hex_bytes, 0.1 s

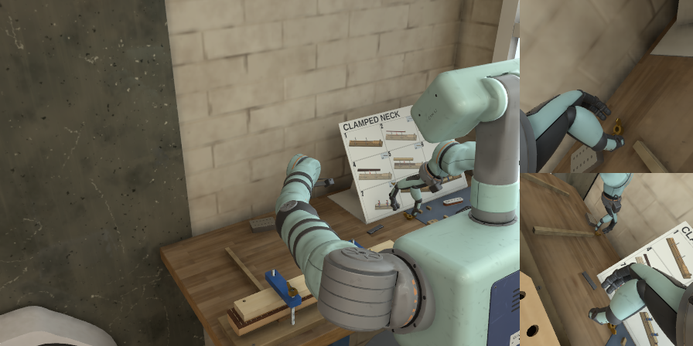R 366 688 1123, -1 100 -1, -76 0 65, 38, tips 13 14 105, 18 65 105, 3 65 105. L 70 738 1215, 0 100 -1, 36 -1 -93, 40, tips 13 -13 105, 17 -65 105, 3 -65 105. Base. Camera 775, -2 45 89, 100 4 0

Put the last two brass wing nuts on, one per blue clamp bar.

70D8628617FB7F999E86B800800800800800800800800800800800800800800800825800800800800800800800800800800800800
